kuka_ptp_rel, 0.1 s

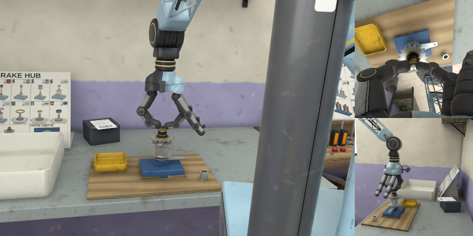R joints -44 33 -13 100 10 48 116, 613 384 157, 0 0 -100, 1 -100 0, 10, tips 0 -19 158, 30 117 163, 0 14 160, -30 116 165. Torso joints 519. Camera -309 280 453, 96 6 -27, 8 -100 4

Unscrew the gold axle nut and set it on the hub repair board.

PTP_REL {A1 1.70, A2 -0.17, A3 2.39, A4 0.03, A5 -1.99, A6 -0.13, A7 -8.81}
GRIP(0.0)
SET_middle({middle_x 0.0, middle_y -1.1, middle_z -0.5})
